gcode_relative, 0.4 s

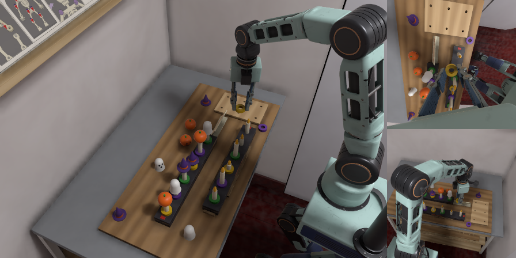R 439 -121 206, 0 1 -100, -86 -51 -1, 32. Base. Camera 90 715 1035, 38 -57 -73, -84 -54 -1

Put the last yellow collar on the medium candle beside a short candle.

G91 G1 X-19.8 Y-26.8 Z-41.1 A0.1 B-0.3 C-6.8 S26.8
